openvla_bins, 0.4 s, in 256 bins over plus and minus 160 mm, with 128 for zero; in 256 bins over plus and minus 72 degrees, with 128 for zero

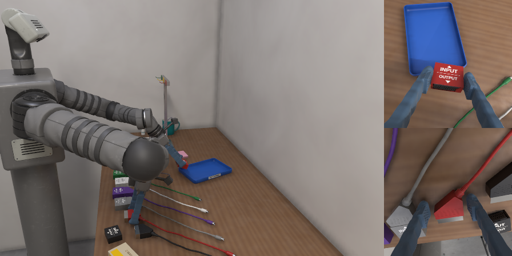R -211 309 1065, -27 93 25, 24 32 -92, 66. L -54 142 1303, 56 72 41, 24 33 -91, 54. Camera 663, 2 -94 -33

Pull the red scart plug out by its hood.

128 128 128 128 128 128 137 182 132 174 131 131 117 81
